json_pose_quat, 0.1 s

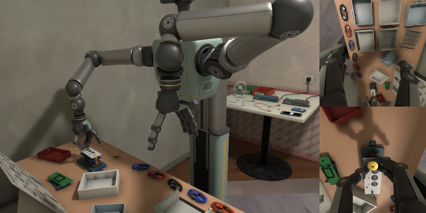R 478 -329 94, -1 -1 -100, -97 -23 1, 15, tips 0 -17 145, 23 12 146, 0 16 147, -23 78 145. L 414 323 349, 1 1 -100, 100 0 1, 126, tips 0 76 145, 23 -74 147, 0 -74 147, -23 -74 147. Base. Camera 812 806 645, -57 -77 -30, -79 61 -5
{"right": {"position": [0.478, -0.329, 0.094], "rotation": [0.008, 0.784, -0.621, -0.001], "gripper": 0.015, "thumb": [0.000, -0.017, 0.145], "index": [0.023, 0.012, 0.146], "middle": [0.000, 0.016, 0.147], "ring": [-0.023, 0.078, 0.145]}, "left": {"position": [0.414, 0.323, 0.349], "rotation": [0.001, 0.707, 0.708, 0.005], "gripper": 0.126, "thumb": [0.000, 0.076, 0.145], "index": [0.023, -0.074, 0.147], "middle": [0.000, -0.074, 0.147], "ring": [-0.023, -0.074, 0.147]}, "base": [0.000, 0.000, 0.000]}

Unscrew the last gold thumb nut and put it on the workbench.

{"right": {"position": [0.476, -0.331, 0.096], "rotation": [0.006, 0.912, -0.409, -0.004], "gripper": 0.000, "thumb": [0.000, -0.007, 0.141], "index": [0.023, 0.007, 0.144], "middle": [0.000, 0.005, 0.143]}}
